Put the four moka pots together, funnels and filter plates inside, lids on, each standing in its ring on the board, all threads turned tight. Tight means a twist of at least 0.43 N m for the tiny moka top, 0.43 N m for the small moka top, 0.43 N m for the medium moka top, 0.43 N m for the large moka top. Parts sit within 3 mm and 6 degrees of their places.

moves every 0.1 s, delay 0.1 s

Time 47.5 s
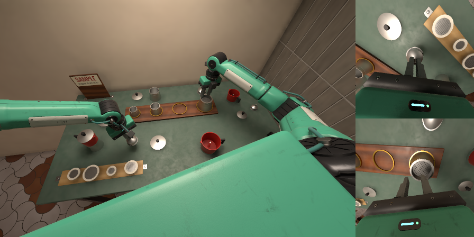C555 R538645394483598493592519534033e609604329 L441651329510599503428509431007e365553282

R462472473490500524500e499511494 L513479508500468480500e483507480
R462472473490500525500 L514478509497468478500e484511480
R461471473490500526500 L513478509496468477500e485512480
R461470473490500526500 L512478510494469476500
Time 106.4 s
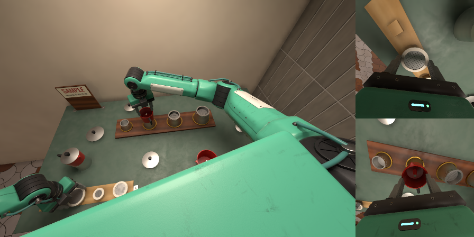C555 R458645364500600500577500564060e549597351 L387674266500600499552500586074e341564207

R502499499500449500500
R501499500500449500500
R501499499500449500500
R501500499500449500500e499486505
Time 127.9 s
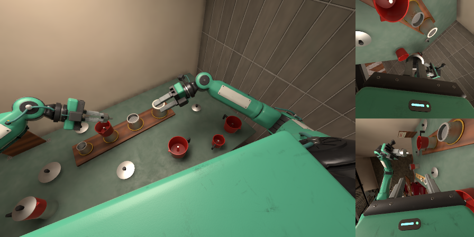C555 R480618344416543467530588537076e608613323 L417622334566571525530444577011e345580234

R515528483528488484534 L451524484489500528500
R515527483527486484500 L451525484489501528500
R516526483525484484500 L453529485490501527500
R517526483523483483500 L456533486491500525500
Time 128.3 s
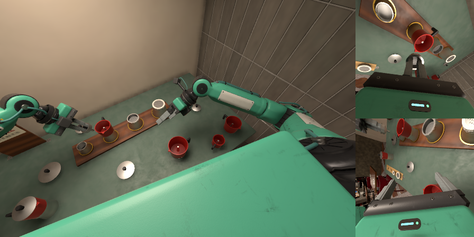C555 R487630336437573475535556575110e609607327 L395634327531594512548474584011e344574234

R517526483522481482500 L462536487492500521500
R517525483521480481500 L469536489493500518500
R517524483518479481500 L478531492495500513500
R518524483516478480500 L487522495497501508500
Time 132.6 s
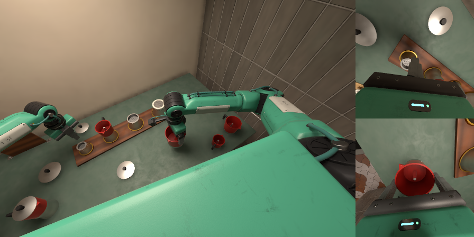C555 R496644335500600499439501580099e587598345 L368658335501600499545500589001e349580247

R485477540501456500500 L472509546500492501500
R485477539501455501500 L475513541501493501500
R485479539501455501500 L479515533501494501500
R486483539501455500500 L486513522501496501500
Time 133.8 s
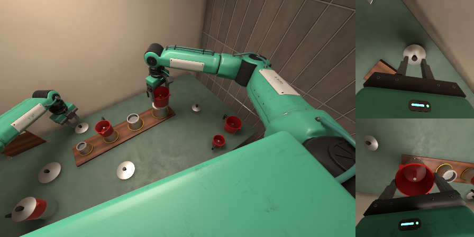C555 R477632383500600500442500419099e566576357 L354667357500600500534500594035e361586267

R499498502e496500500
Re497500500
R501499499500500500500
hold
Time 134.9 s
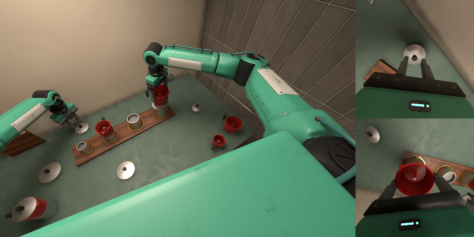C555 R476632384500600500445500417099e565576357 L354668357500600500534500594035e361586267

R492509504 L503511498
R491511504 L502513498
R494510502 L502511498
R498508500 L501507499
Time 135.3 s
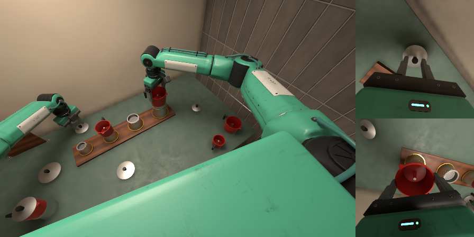C555 R473637386500600500445500417099e561578357 L355674356500600500534500594035e363589268

R500507499 L501503499
R501507499
R501505499
R501503499
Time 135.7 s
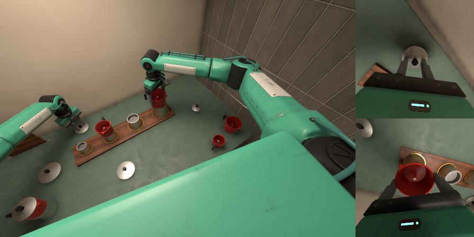C555 R473641386500600500445500417099e560580356 L355675357500600500534500594035e363589268

hold
hold
R501502499500506500500 L501499499500499500472
R500504499500514500500
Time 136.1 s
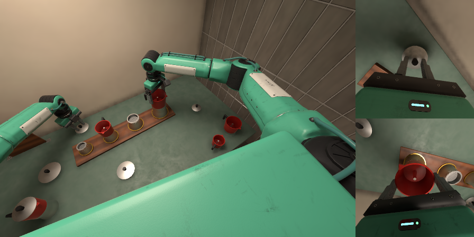C555 R472641387500600500442500418099e560581356 L355675357500600500533500594023e363589269

R500506499500528500500
R501507499500541500500
R500507499500549500500e496508498
R500507499500554500500e497508498 L501498500
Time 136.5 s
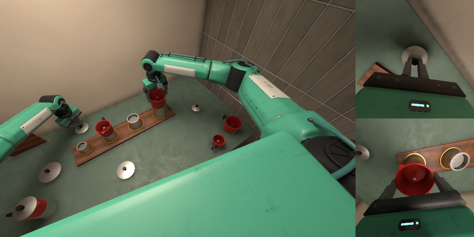C555 R472641387500600500407500462099e560583356 L355675357500600500533500594016e363589269

R501507500500555500500e497511497 L501494500
R501507500499555500500e497512496 L501488500
R501507500499555501500 L503478499
R501507500500555501500 L506469498e491484496
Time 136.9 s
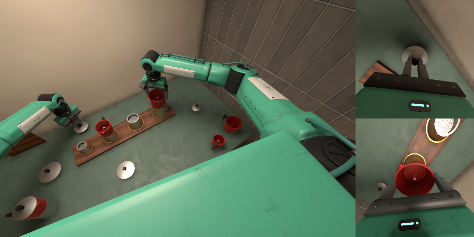C555 R472641387500600500410500544099e559586355 L355670357500600500533500594016e362587268

R501507500500556500500 L514461495e488480493
R501507500500556500500 L524456492
R501507500500555501500 L532453490
R502507500500555501500 L537452488
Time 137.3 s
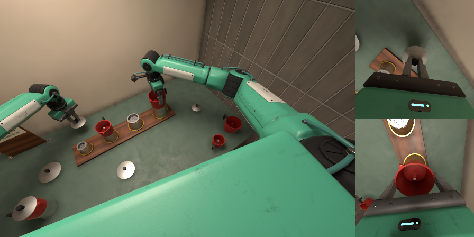C555 R472642387500600500473500596099e558591354 L365651354500600501533500594016e355578263

R502507500500555500500 L542457487
R502507501500555500500e495512495 L546464486
R502507500500555500500e496511495 L551475484
R502507500500556500500 L555486483
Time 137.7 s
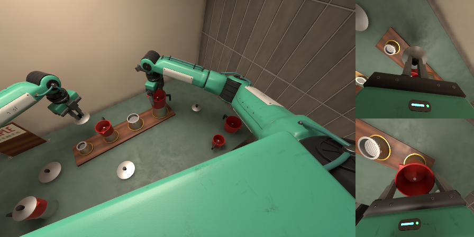C555 R472642388500600501554500584099e557596352 L384636348500600501533500595016e353573260

R503507500500555500500 L555494484
R503507500500555500500 L551498485
R503507500499556500500 L539499488
R503507500499556500500e495514492 L526499491
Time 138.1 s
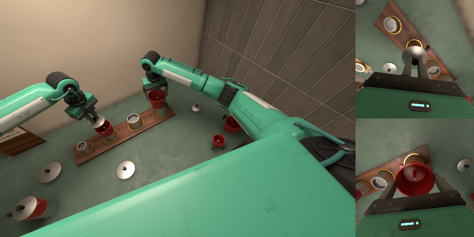C555 R472642388500600500599499515099e554602349 L405634341500600500533500595016e355575263

R502507500500555500500e495514492 L515500495
R502507500500555501500e494516491 L506500499
R503507499500555501500e493517490
R502507499500555501500e492517489
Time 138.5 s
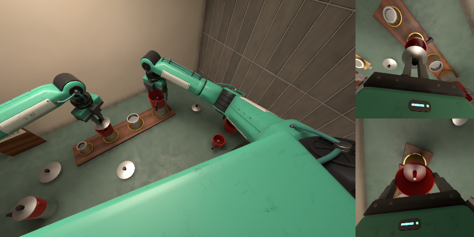C555 R472642387501600500577499437099e552607346 L409634340500600500533500595016e355575264

R502507499500555501500e492517488 L501499500500501500500
R503507499500552501500e491516488
R503507500500541500500e493513490 L501499499500500500500
R503506500500527500500e494509494
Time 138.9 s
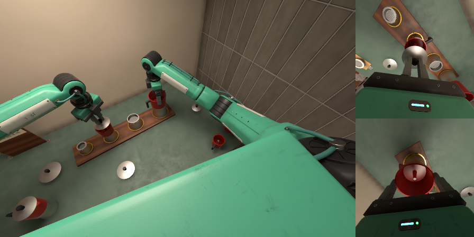C555 R472642387500600500514500401099e548613341 L409634340500600500533500594016e355575264

R503503500500514500500e497504497
R503500500500505500511
R503499500
hold
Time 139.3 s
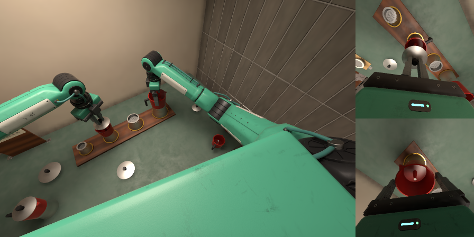C555 R473642387500600499502499400110e548614340 L409634340500600500533500594016e355575263

R501498498
R501498498 L501499499
R501494499
R501489499500498500500
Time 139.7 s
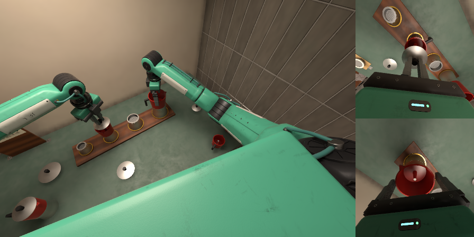C555 R473641387500600500502500400110e548614340 L409634340500600500533500594016e355575264

R500485499500489500500
R500485499500478500500e505481514
R500489499501465500500e517465524
R501495499500455500500e520459525
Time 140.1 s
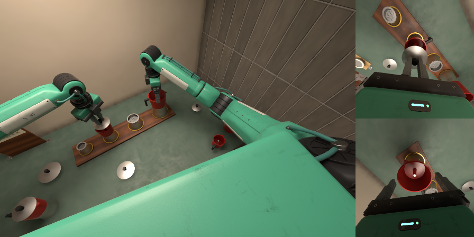C555 R472636387500600500535500406110e552605346 L409634340500600500533500594016e356575264

R502499499500451500500e513471516
R502500499500449500475
R501499499500448500500
R500499499500448500500
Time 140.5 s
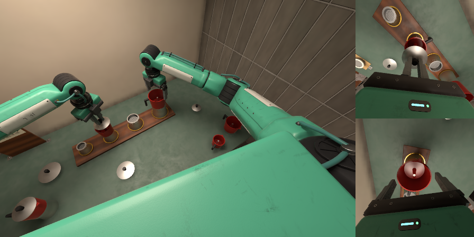C555 R472636387501600500591500458087e557596351 L409634340500600500533500594016e355575264

R500499499500449500500e501487506
R501500499500449500500
R501499499500449500500
R501499499500449500500
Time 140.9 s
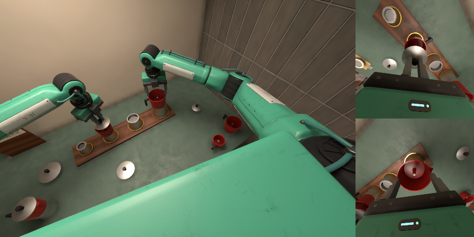C555 R472636387500600501594499535085e558591353 L409634340500600500533500594016e355575264

R501499499500448500500
R501500499500448500500e500489504
R500500499500449500500
R501499499500449500500
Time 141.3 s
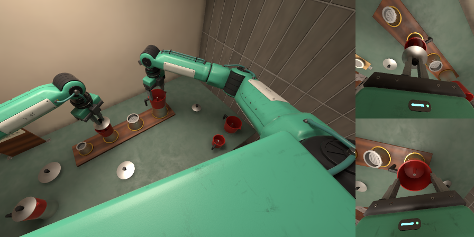C555 R472636387500600501541500591085e559586355 L409634340500600500533500594016e355575264

R501499499500449500500
R501499499500448500500
R501499499500448500500e499490503
R501500499500450500500
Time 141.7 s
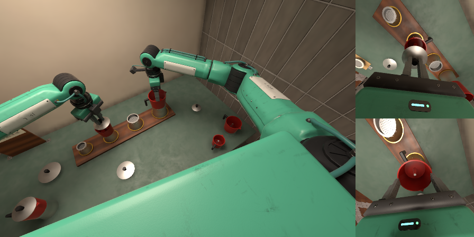C555 R472636387500600500463500593085e560583356 L409634340500600500533500594016e355575264

R501499499500457500500
R501499499501465500500
R500499499501478500500
R500499499500490500500
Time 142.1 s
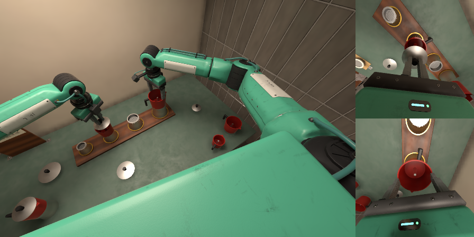C555 R472636387500600500421500562085e560581356 L409634340500600500533500594016e355575264

hold
hold
hold
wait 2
L497503500
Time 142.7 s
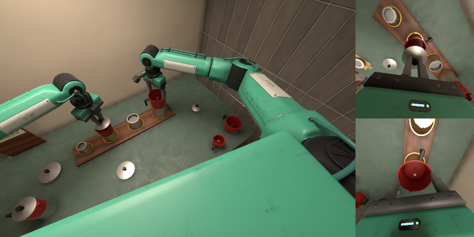C555 R472636387500600500420500560085e560581356 L409634340500600500533500594016e355575264

L494509501
L492513502
L492514503
L495513502
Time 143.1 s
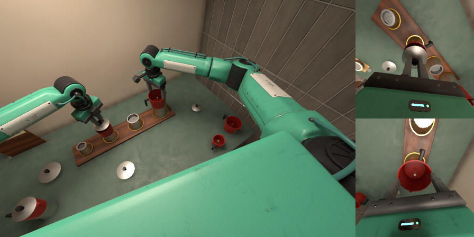C555 R472636387500600500420500560085e560581356 L405640341500600500533500594016e355577263

L499510500
L501507499
L502504499
L501501499
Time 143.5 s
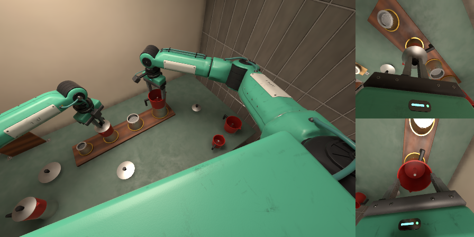C555 R472636387500600500420500560085e560581356 L405644341500600500533500594016e356579263

L501501499
R501500499
hold
L501499499
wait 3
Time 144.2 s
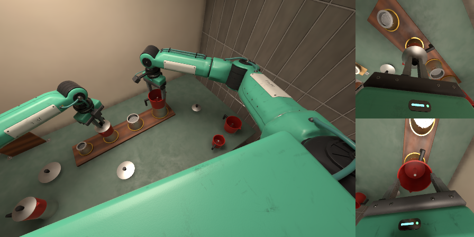C555 R472636387500600500420500560085e560581356 L405644341500600500533500594016e356579263

R501502499500501500500 L501499499500500500512
R501505499500504500500
R501507499500516500500
R501508499500529500500
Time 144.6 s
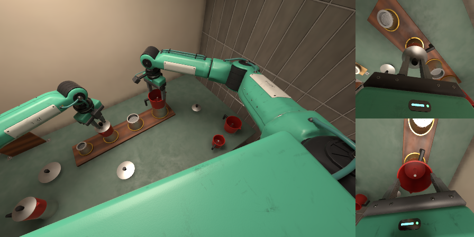C555 R472637387500600500427500569085e560582356 L405644341500600500533500594028e356579263

R501509500500540501500
R501509500500549501500
R501509500500553500500e497510497 L500497501
R501509500500554500500 L501493501
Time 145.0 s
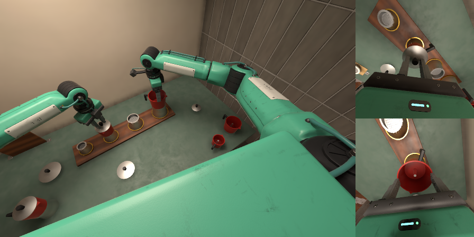C555 R472637387500600500488500599085e559585356 L405643342500600500533500594028e356579264

R501509500500554500500 L500486500
R502509500501553500500 L498481497
R502509500501553500500 L490481491
R502509500500554500500 L480486485
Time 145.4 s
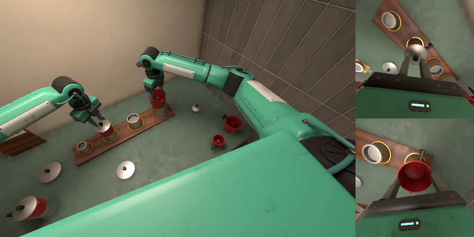C555 R472638387500600500564500577085e558590354 L403636340500600500533500594028e354576261

R502509500500554500500e497512495 L468496477
R502509500500554500500e497512495 L460506470500500500508
R502509500500554500500e496514494 L456515466
R503509500500553500500e495515494 L455522466
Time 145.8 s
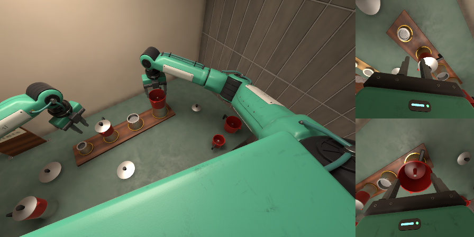C555 R472638388500600500600500505085e557594352 L386639328500600500533500594036e346574244

R503509499499554500500e495515493 L455525466
R503509499499554500500 L455526466
R503509499500553500500 L455525466500500501500
R503509499500553500500 L455525466
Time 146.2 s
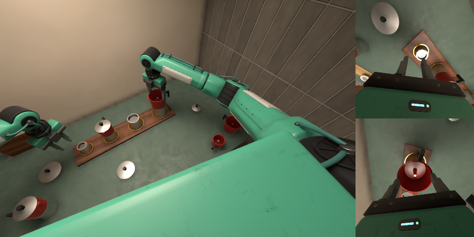C555 R472638388500600500572500430085e555600350 L366650312500600500533500594036e343573225

R503509499499552500500e494515492 L456525467
R503507499499547500500e494512493 L458525468
R503504499500529500500 L463523471
R502500499500508500500 L469520476
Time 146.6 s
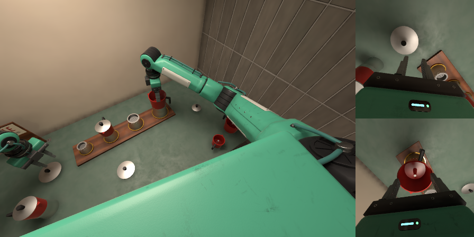C555 R472638388500600500516500401085e553604347 L347662298500600500533500594036e342572212

R502497499500485500500 L480516484
R502495499500467500500 L490511491
R502495499500456500500 L496505495
R502498499500451500500
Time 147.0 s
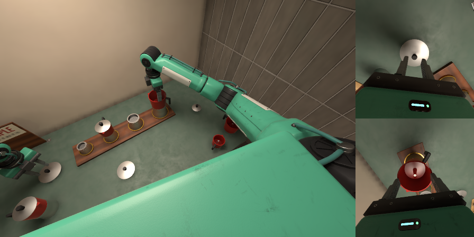C555 R472637387500600500555500417085e554601348 L340667293500600500533500594036e342572209

R502499499500449500500e505485508
R501499499500449500500
R501499500500449500500
R501499499500449500500
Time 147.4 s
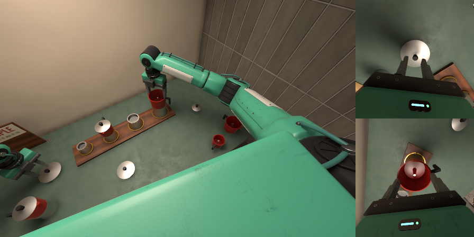C555 R472637387501600500598499480085e557596351 L340667293500600500533500594036e342572209

R501499499500449500500
R502499499500449500500e502488505
R502499499500449500500
R501499500500449500500
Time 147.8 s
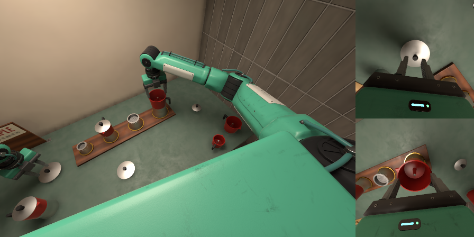C555 R472637387500600501583499556085e559591353 L340667293500600500533500594036e342572209

R501500499500449500500
R501499499500449500500
R501499499500449500500e500489504
R501499500500449500500
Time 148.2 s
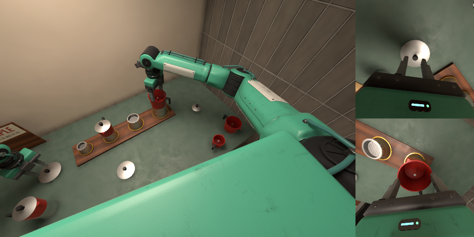C555 R472637387500600501519499598085e559587355 L340667293500600500533500594036e342572209

R502499499500449500500
R502499499500449500500
R501499499500451500500
R501501499500455500500
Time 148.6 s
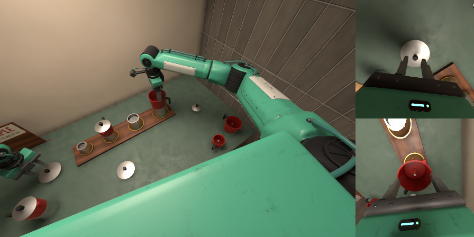C555 R472637387500600500445500583085e560583356 L340667293500600500533500594036e342572209

R502503500500468500500e499496501
R502505500500482500500
R501505499500492501500
R501506499
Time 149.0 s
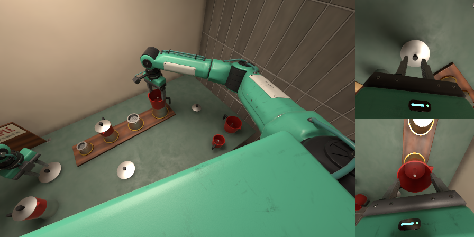C555 R472638387500600500420500560085e560582357 L340667293500600500533500594036e342572209

R501506500500500500500
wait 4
L501499501
hold
hold
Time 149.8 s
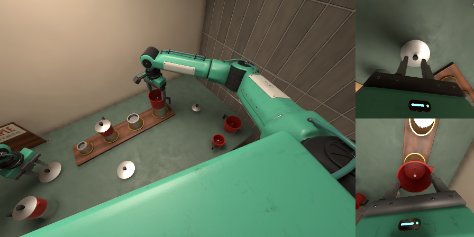C555 R472638388500600500420500560085e559582357 L340667294500600500533500594036e342572210

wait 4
L502503500
L502508501
L502512501
L502513500
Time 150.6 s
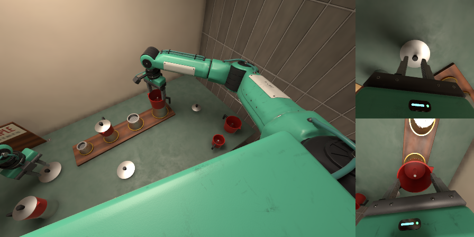C555 R472638388500600500420500560085e559582357 L340670294500600500533500594036e342574211

L502511500e500502507
L501507500
L501502501
hold
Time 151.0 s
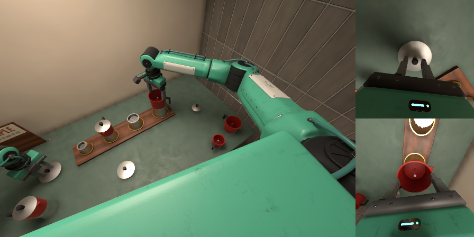C555 R472638388500600500420500560085e560582357 L341674294500600500533500594036e342574212

hold
hold
R501508499500511500500
R501511499500529500500
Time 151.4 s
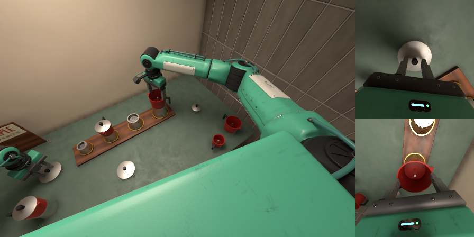C555 R472638388500600500424500565085e559583357 L341674294500600500533500594036e342574213

R502514500500540501500
R502516500500544500500
R502519500500545500500
R502521500500545500500
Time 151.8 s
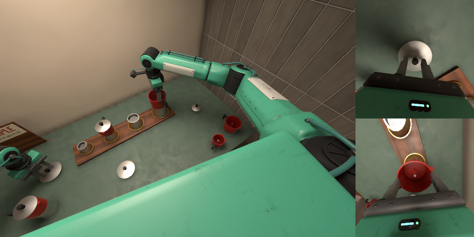C554 R472638389500600500477500597085e559587356 L341675294500600500533500594036e342574213

R502522500500546500500
R502522500500546500500
R502522500500545499500
R503523500500545499500
